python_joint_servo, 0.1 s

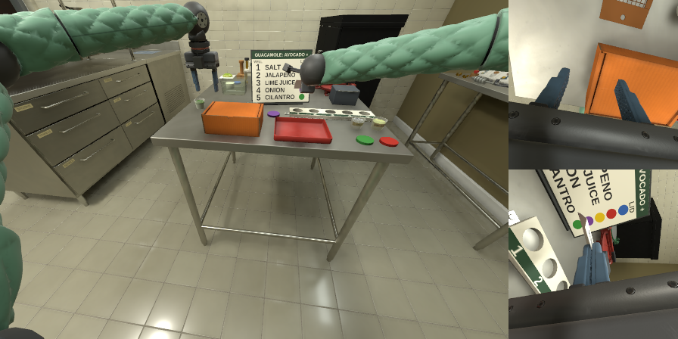R joints 120 32 -118 100 -143 58 5, 982 -100 159, 94 -2 -34, 34 0 94, 0. L joints 116 42 -104 83 107 -93 38, 883 290 143, 4 0 -100, -2 -100 0, 65. Torso joints 456. Base. Camera 149 12 346, 77 9 -63, 12 -99 0
right.servo_j([2.088, 0.551, -2.057, 1.740, -2.488, 1.006, 0.084])
right.gripper.move(0.000)
left.servo_j([2.021, 0.735, -1.823, 1.452, 1.863, -1.628, 0.670])
left.gripper.move(0.065)
torso.move(0.456)
base.move(0.000, 0.000, 0.000)

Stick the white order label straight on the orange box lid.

right.servo_j([2.092, 0.503, -2.036, 1.787, -2.482, 1.083, 0.128])
